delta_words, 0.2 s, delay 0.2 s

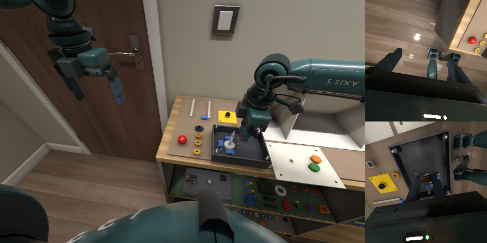R 197 345 301, 0 100 0, -16 0 -99, 27. L -226 220 324, 0 100 0, 99 0 -16, 110. Base. Camera 437, 0 69 72, 100 0 0

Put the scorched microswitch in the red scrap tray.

R right 41 up 35 near 6 tipaway 0 close 6
